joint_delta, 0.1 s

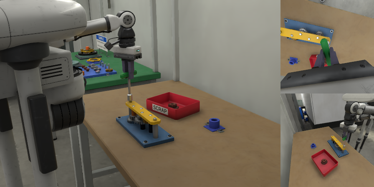R joints -86 111 76 103 66 98 -32, 639 234 1017, 0 1 -100, -19 98 1, 17. Torso joints 558. Base. Camera -105 -815 1340, 58 76 -30, 79 -62 -5

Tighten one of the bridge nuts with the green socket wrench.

R501494508505507493498491 B500500500
